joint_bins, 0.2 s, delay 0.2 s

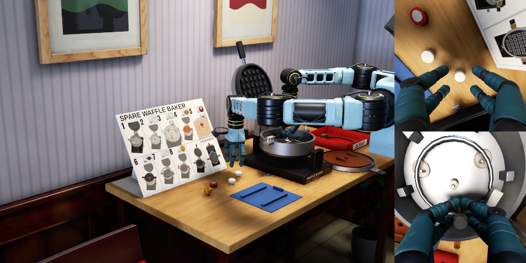R joints 92 16 -90 75 -88 91 -142, 524 -37 143, 0 0 -100, 93 37 0, 0, tips 18 -6 130, 19 7 131, -19 19 131, -19 -18 131. L joints 87 34 -96 69 -90 81 2, 580 222 66, 0 0 -100, 85 -53 0, 35, tips 19 26 131, 19 -25 131, -19 -25 131, -19 25 131. Torso joints 661. Base. Camera -495 1502 664, 68 -68 -28, -71 -71 1

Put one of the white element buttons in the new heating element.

125 128 126 128 126 125 128 1 128 128 128 128 128 128 128 128 128 128 128 128 123 126 127 124 126 123 127 73 128 130 128 128 123 129 128 124 129 128 132 129 128 128 128 128
